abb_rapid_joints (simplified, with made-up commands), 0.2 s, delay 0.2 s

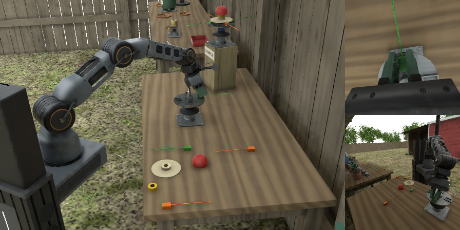R joints 23 55 59 -18 49 -135, 649 -301 139, 20 -34 -92, -85 -52 0, 17. Torso joints 514. Base. Camera -745 -894 848, 77 42 -48, 45 -89 -4
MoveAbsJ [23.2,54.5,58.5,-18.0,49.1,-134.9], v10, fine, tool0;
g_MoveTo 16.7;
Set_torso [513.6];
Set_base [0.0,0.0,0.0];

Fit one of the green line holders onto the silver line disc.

MoveAbsJ [23.2,54.8,58.6,-18.1,48.7,-134.7], v10, fine, tool0;
g_MoveTo 27.7;
